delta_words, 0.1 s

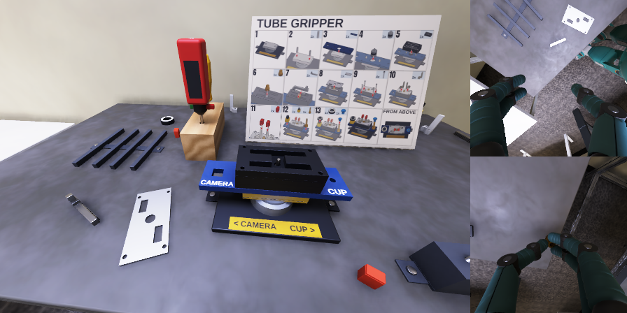R 618 176 63, 11 99 3, 96 -11 26, 1, tips 0 -9 145, 12 7 146, -12 10 146. L -328 -42 135, 1 100 0, 57 -1 -82, 72, tips 0 45 145, 12 -44 147, -12 -43 147. Base. Head 0 38. Camera 233, 0 61 79, 100 0 0

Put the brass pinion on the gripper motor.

R right 0 close 1t500504498i500497499m500496499 L right 0 tipaway 0 open 1t500501500i500500500m500500500 B497470528
